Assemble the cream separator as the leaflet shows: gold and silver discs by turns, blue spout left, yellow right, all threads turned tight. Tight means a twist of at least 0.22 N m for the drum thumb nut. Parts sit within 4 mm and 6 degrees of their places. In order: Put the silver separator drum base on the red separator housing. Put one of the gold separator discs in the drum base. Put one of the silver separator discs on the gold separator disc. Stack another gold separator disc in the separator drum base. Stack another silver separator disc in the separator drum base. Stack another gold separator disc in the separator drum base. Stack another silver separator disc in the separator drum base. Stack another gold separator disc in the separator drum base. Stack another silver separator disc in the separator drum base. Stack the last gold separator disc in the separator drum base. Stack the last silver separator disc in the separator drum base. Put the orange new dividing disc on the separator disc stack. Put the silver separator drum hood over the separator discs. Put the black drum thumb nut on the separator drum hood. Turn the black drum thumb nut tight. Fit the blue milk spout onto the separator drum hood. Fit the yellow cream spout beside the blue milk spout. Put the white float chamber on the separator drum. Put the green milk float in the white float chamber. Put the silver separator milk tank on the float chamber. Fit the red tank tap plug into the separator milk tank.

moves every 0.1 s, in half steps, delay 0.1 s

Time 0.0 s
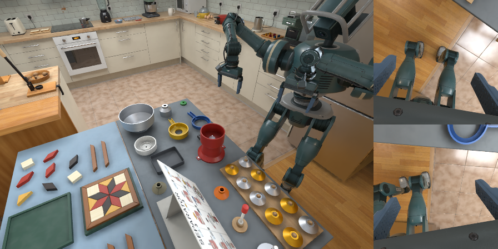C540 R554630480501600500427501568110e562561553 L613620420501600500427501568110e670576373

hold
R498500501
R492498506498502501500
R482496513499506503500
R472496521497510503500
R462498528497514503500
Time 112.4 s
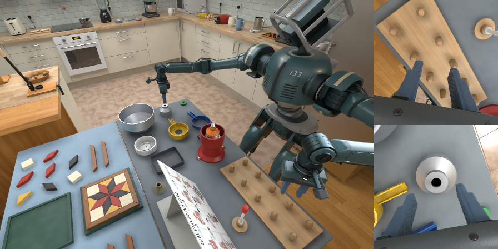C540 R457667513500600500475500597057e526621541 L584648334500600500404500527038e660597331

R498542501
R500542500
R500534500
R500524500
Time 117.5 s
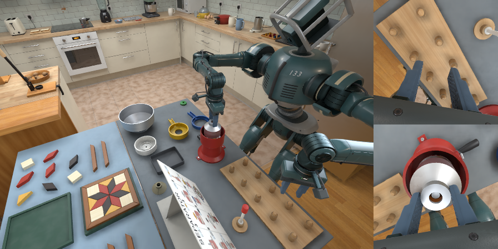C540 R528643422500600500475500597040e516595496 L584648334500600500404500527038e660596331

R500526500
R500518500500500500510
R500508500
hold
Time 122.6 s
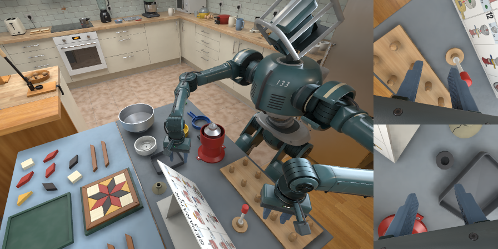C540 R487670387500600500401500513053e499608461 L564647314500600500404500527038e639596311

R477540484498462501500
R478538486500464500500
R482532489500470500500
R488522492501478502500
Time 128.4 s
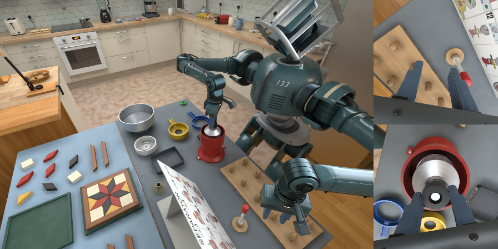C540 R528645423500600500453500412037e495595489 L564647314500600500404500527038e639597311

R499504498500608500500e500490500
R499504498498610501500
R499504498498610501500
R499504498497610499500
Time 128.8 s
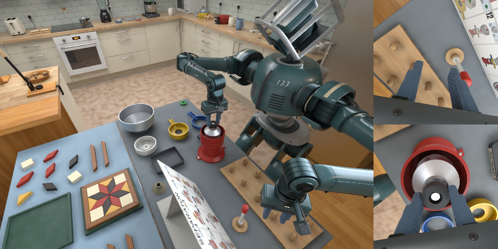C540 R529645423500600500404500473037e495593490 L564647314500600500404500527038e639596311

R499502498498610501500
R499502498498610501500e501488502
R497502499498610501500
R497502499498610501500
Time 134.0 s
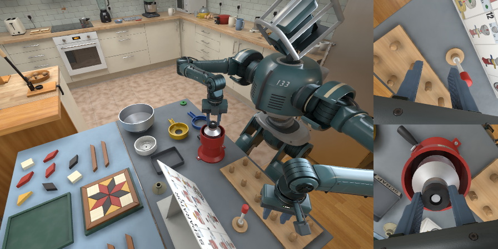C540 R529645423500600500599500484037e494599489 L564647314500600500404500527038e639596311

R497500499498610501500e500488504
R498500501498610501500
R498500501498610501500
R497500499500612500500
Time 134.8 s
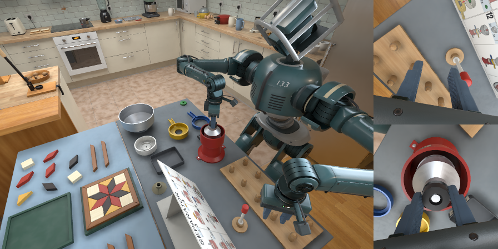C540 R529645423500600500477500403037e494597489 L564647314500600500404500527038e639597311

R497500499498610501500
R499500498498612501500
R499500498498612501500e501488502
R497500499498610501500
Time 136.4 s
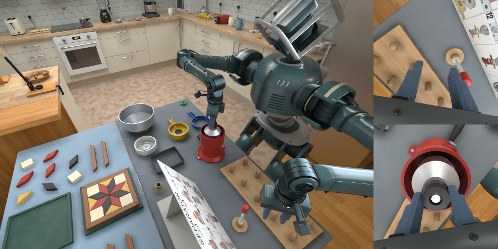C540 R528645423500600500538500592037e495589490 L564647314500600500404500527038e639596311

R499498498498564501500
R499498498498524501500
hold
hold
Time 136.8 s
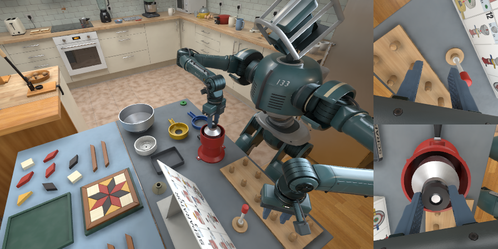C540 R529645423500600501571500571037e495588490 L564647314500600500404500527038e639596311

R499498498498500501510
R499496498498492501508
R499496498498454501500
R500500500500414500500
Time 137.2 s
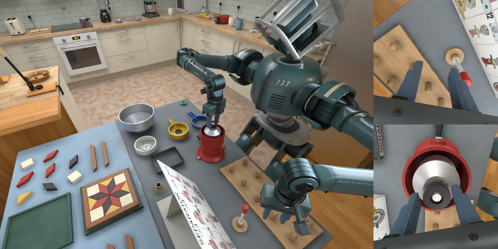C540 R528645422500600500566500575045e495588490 L564647314500600500404500527038e639596311

R501500502500394500500
R500500500501390502500e500502500
R500502500501390502500
R500500500503390501500
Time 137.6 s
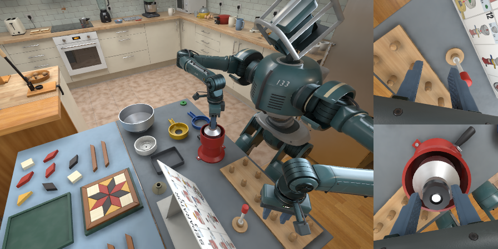C540 R528645422500600499494501600045e495589490 L564648314500600500404500527038e639596311

R501500502502390499500
R500500500500390500500
R500500500501390502500
R500500500501390502500e499504498
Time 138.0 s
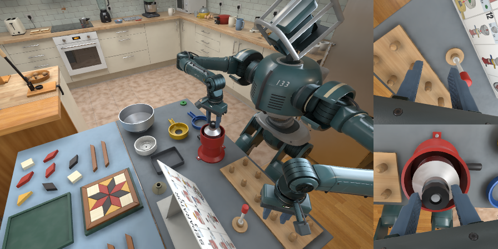C540 R528645422500600500423500564045e495592490 L564647314500600500404500527038e639596311

R500500500502390499500
R500502500502390499500
R500502500500390500500
R500500500501390502500e500500500
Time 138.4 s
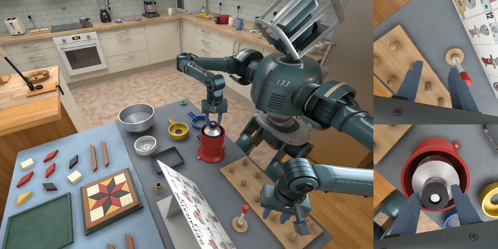C540 R528645422500600500401500487045e495594490 L564648314500600500404500527038e639596311

R500498500501390502500
R500498500500390500500
R500500500500390500500
R500502500501390502500
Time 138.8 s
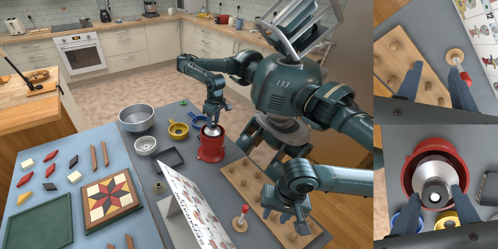C540 R528645422500600500442500418045e495595490 L564647314500600500404500527038e639596311

R500500500501390502500e499504498
R500500500500390500500
R500500500500390500500
R500500500501390502500
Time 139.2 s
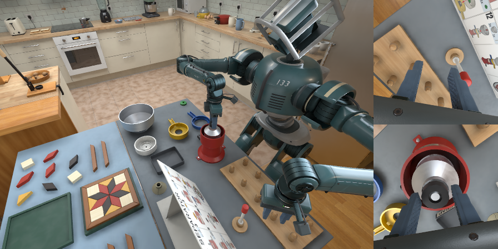C540 R528645422500600500521500402045e494597490 L564647314500600500404500527038e639596311

R500500500501390502500e500498500
R500500500502390499500
R500500500502390499500
R500500500500390500500
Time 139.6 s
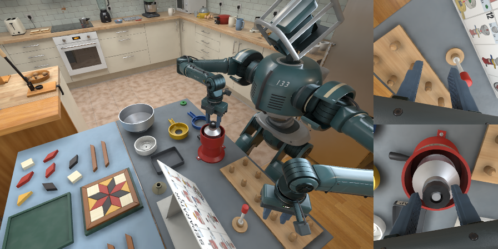C540 R528645422500600500586500449045e494598489 L564647314500600500404500527038e639596311

R500500500500390500500
R500500500501398502483
R500502500500436500500
R500504500500484500500
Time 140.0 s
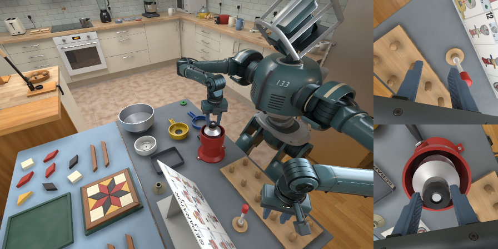C540 R529645422500600500598500522038e494600489 L564647314500600500404500527038e639596311

R500504500500542500500e500494500
R500504500500586500500
R500504500500608500500
R498504501499612498500
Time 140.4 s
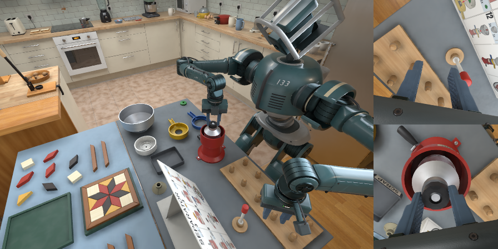C540 R529645422500600500599500484036e494599489 L564647314500600500404500527038e639596311

R498504501497612499500e502494504
R500504500498612501500
R500504500500614500500
R499504498499614498500e501490502
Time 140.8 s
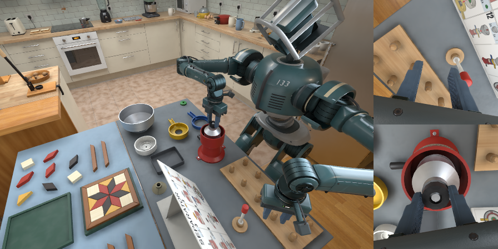C540 R529645423499600500556500417036e494598489 L564647314500600500404500527038e639596311

R499504498497612499500
R500504500497612499500
R497504499497612499500
R497504499499612498500
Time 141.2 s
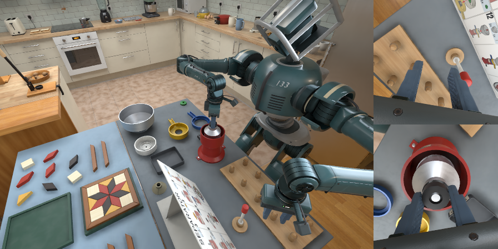C540 R529645423500600500477500403036e494596489 L564647314500600500404500527038e639597311

R499504498500612500500
R499504498498614501500
R497502499498614501500e500490504
R497502499498612501500
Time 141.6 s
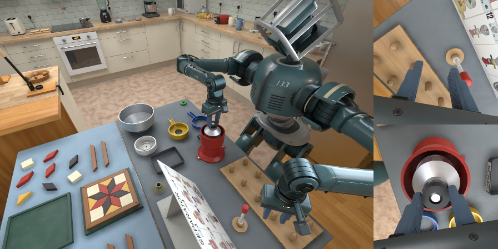C540 R529645422500600500413500451036e495596489 L564647314500600500404500527038e639597311

R497502499498612501500
R497502499498612501500
R497502499498612501500e500492504
R497502499498612501500
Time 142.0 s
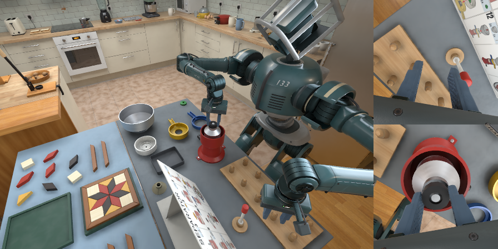C540 R529645422500600500405500531036e495594489 L564647314500600500404500527038e639596311

R498502501498612501500
R498502501498612501500e502486504
R497502499500612500500
R497502499500610500500
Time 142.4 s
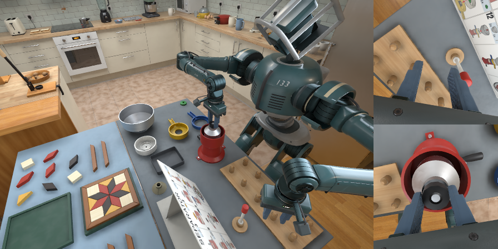C540 R529645423500600500458500591036e495592490 L564648314500600500404500527038e639596311

R500502500500610500500
R500502500498610501500
R500502500498610501500e501490502
R497502499497604499500
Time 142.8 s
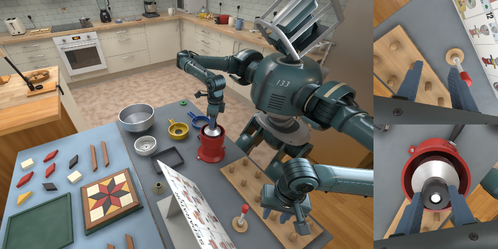C540 R529645423500600500538500592036e495591490 L564647314500600500404500527038e639596311

R497502499497564499500
R499502498498524501500
hold
hold
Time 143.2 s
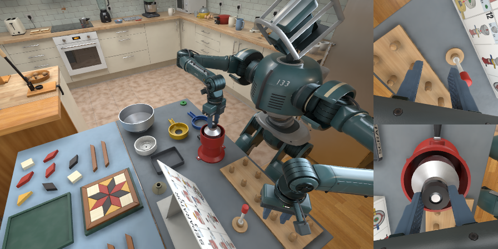C540 R529645423500600500571500570036e495589490 L564647314500600500404500527038e639596311

R497500499498498501510
R497500499498492501508
R500498500500454500500
R500498500500412500500
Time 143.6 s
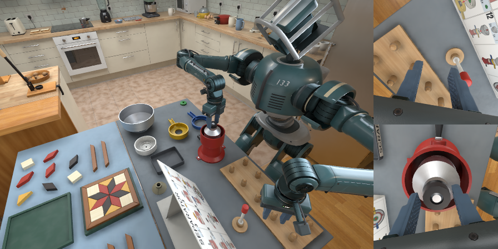C540 R528645422500600500566500575044e495589490 L564647314500600500404500527038e639596311

R500500500501394502500e498506501
R500500500501390502500
R500500500500390500500
R500500500500390500500
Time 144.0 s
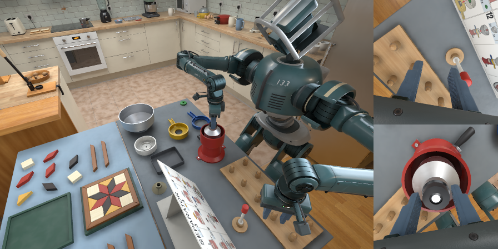C540 R528645422500600500494500600044e495591490 L564647314500600500404500527038e639596311

R500500500501390502500e500500500
R500500500503390501500
R500500500503390501500
R500500500500390500500
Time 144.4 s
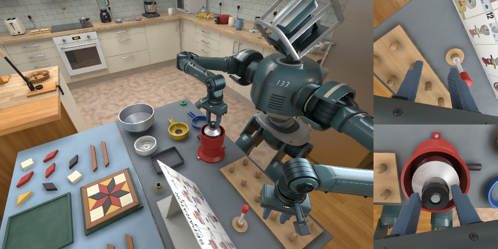C540 R528645422500600500423500564044e495592490 L564647314500600500404500527038e639596311

R500500500500390500500
R500502500502390499500
R500500500501390502500e500500500
R500500500501390502500
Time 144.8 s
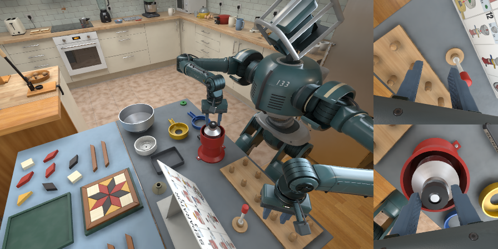C540 R528645422500600500401500487044e495595490 L564647314500600500404500527038e639596311

R500500500501390502500
R500500500500390500500
R500500500502390499500
R500500500503390501500e499500498
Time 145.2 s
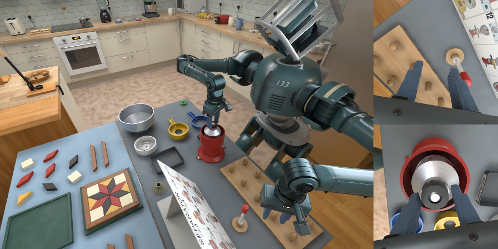C540 R528645423500600500442500418044e494596490 L564647314500600500404500527038e639596311

R500500500500390500500
R500500500500390500500
R500500500500390500500
R500500500501390502500
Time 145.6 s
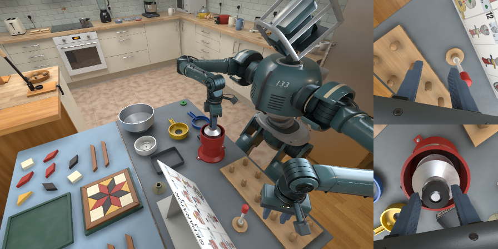C540 R528645422500600500521500402044e494597489 L564647314500600500404500527038e639597311

R500500500501390502500e499504498
R500500500500390500500
R500502500500390500500
R500502500500390500500
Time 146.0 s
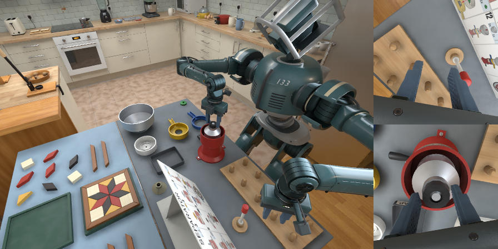C540 R528645422500600500586500448044e494599489 L564647314500600500404500527038e639595311

R500500500501390502500e499500498
R500500500501398502483
R500502500502436499500
R500504500502484499500
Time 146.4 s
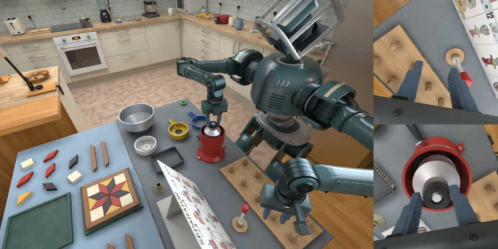C540 R528645422500600500598500522037e494600489 L564647314500600500404500527038e639596311

R500504500500542500500
R500504500500586500500
R500504500499608498500e499496503
R500504500497612499500
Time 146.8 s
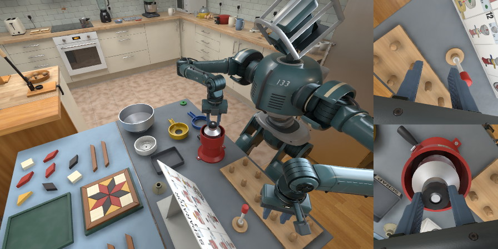C540 R529645422500600500599500485036e494600489 L564647314500600500404500527038e639596311

R498504501498612501500
R497504499500614500500e500494500
R497504499499614498500
R497504499498612501500
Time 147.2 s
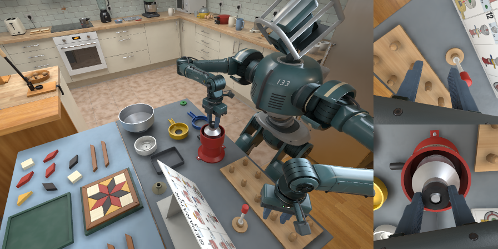C540 R529645423500600500556500417036e494599489 L564647314500600500404500527038e639596311

R499504498498612501500e501494502 Le500502500
R499504498498614501500
R499504498497614499500
R497502499497614499500
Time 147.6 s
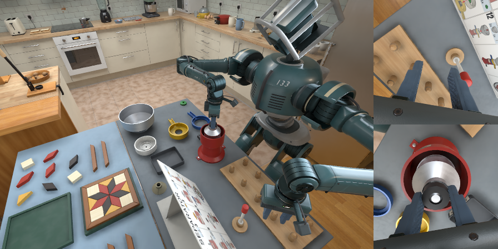C540 R529645423500600501477501403036e494597489 L564647314500600500404500527038e639596311

R497502499498612501500e500490504
R499502498498612501500
R497502499498612501500
R497502499498612501500
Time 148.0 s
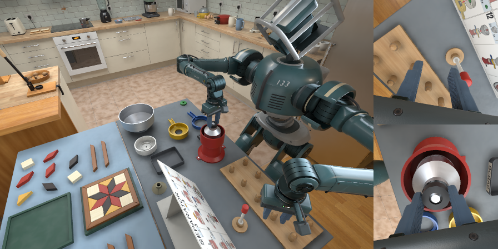C540 R529645423500600501413501450036e494596489 L564647314500600500404500527038e639596311

R497502499498614501500
R497502499498614501500e502488504
R497502499499612503500
R497502499499610503500
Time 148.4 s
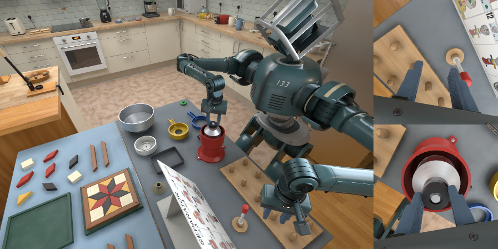C540 R529645422501600500405501531036e495595490 L564648314500600500404500527038e639596311

R497502499499610503500
R498502501499610503500
R498502501499610503500
R498502501500610500500e501486502
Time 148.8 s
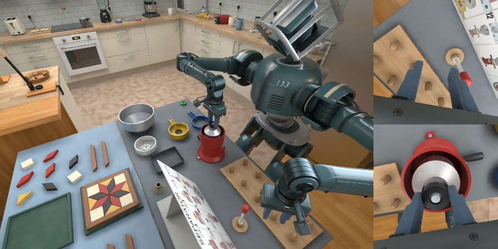C540 R529646422500600500458500591036e495593490 L564647314500600500404500527038e639596311

R498502501500610500500
R498502501500610500500
R500502500500610500500
R499502498500602500500
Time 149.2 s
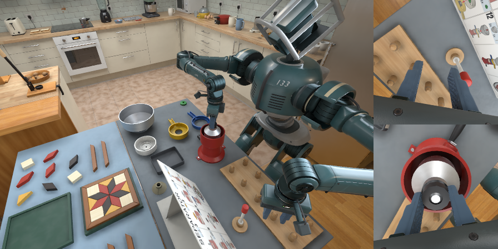C540 R529646423500600500537500593036e495591490 L564647314500600500404500527038e639596311

R499502498500564500500
R499502498500524500500
hold
hold
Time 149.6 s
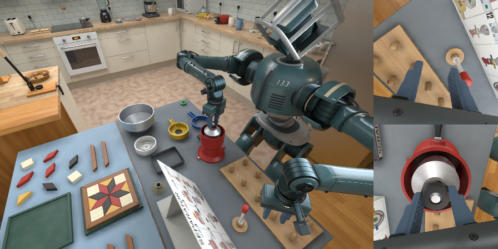C540 R529646422500600501570500571036e495591490 L564647314500600500404500527038e639596311

R500500500498500501510
R500498500498492501509
R500498500500454500500
R500500500500412500500
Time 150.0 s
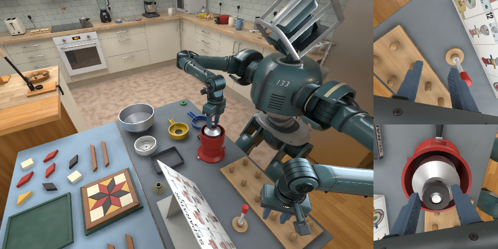C540 R528645422500600500566500575045e495591490 L564647314500600500404500527038e639596311

R500500500500394500500e500504500
R500500500500390500500
R500500500501390502500
R500500500503390501500
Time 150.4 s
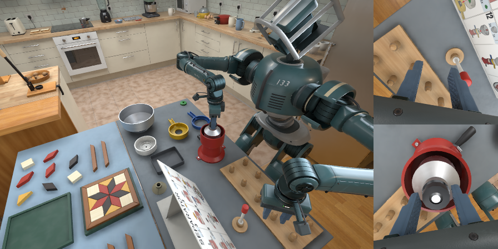C540 R528645422500600499493501600045e495592490 L564647314500600500404500527038e639595311

R500500500503390501500
R500500500500390500500e500506500
R500500500500390500500 Le502508499
R500500500500390500500
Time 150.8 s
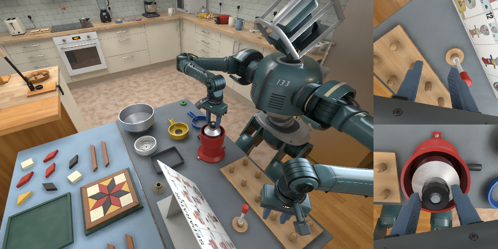C540 R528645422500600500422500563045e495594490 L564647314500600500404500527038e639595311

R500502500503390501500
R500500500501390502500e500500500
R500500500500390500500
R500500500500390500500
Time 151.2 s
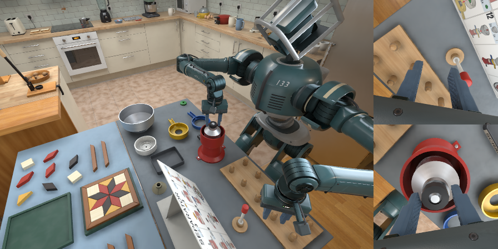C540 R528645422500600500401500486045e494595490 L564648314500600500404500527038e639597311

R500500500501390502500
R500500500501390502500
R500500500503390501500e499500498
R500500500502390499500
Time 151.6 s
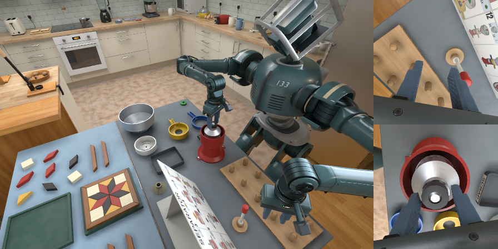C540 R528645422500600500443500418045e494597489 L564647314500600500404500527038e639597311

R500500500500390500500
R500500500500390500500
R500500500501390502500
R499500498501390502500e499502498
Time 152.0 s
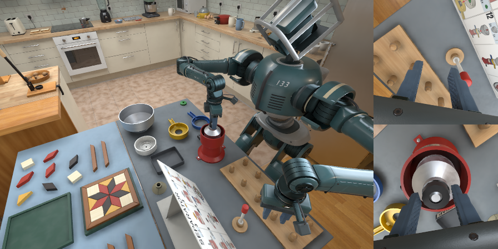C540 R528645423500600500521500402045e494598489 L564647314500600500404500527038e639597311

R500500500500390500500
R500500500500390500500
R500502500500390500500
R500500500501390502500e499500498
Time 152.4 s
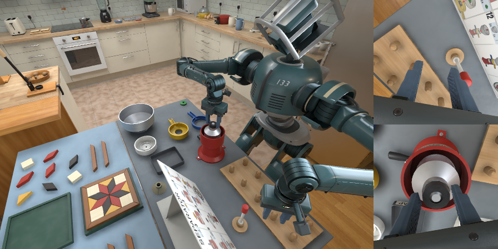C540 R528645422500600500586500449045e494600489 L564648314500600500404500527038e639596311

R500500500501390502500
R500500500502396499483
R500502500502436499500
R500504500500484500500
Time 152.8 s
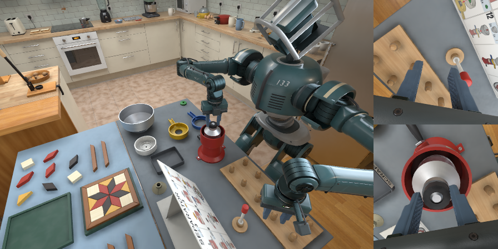C540 R528645422500600500597500523036e494600489 L564647314500600500404500527038e639596311

R500504500498540501500
R500504500500584500500
R500504500499604498500e499494503
R500504500499608498490
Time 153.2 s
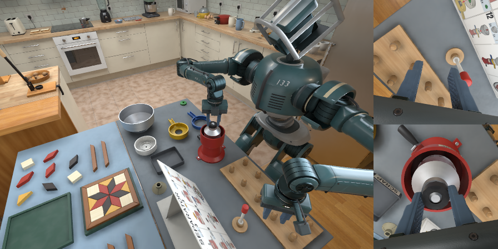C540 R528645422500600500599500487036e494601489 L564647314500600500404500527038e639596311

R500504500497608499500
R500504500497608499500
R499504498497608499500
R499504498497608499500e501494502
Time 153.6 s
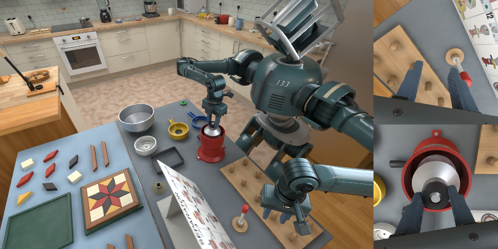C540 R528646423500600500561500421036e494599489 L564647314500600500404500527038e639597311

R499504498498608501500
R499504498498608501500
R499504498497608499500
R499504498497610499500e500492504 Le498500501
